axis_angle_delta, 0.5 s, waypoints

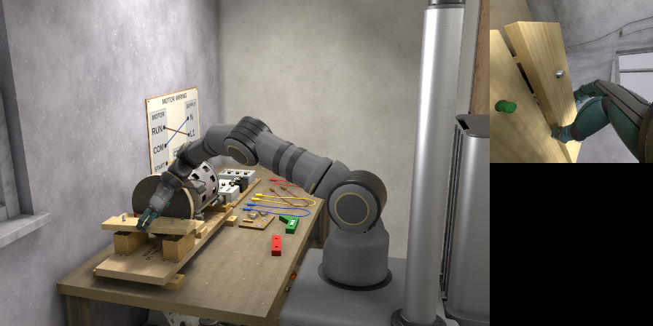R 620 -141 135, 54 -5 -84, 0 100 -5, 53, tips 13 7 105, 18 72 105, 4 72 106. Base. Camera -6 899 612, 31 -92 -26, -95 -31 -2

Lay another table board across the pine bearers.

position: 0.0 0.0 -0.7; gripper: 3.8; thumb: 0.1 2.5 -0.4; index: -0.1 -1.6 -0.2; middle: 0.0 -0.9 -0.2
base: 0.0 0.1 0.0
